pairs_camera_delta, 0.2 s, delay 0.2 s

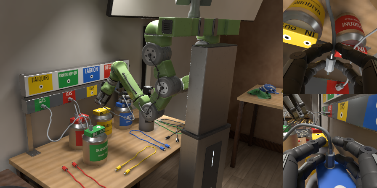R -136 27 1814, -79 12 -59, -60 -30 74, 9, tips 18 -13 146, 18 12 146, -18 16 146, -18 -16 146. L -240 56 1563, -46 79 40, -29 29 -91, 2, tips 18 15 147, 18 -3 145, -18 -13 146, -18 15 147. Base. Camera 767, 4 -96 -28

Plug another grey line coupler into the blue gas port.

R: position x=-1 y=-1 z=+0 rotation rx=+0.2 ry=+0.0 rz=+0.2 grip=+15 thumb thumb_x=+0 thumb_y=-7 thumb_z=+1 index index_x=+0 index_y=+9 index_z=+0 middle middle_x=+0 middle_y=+5 middle_z=+1 ring ring_x=+0 ring_y=-4 ring_z=+1 | L: position x=+0 y=+0 z=+0 grip=-2 thumb thumb_x=+0 thumb_y=-16 thumb_z=-7 index index_x=+0 index_y=+21 index_z=-12 middle middle_x=+0 middle_y=+22 middle_z=-10 ring ring_x=+0 ring_y=-24 ring_z=-12 | base forward=+0 left=+0 turn_left=+0.0
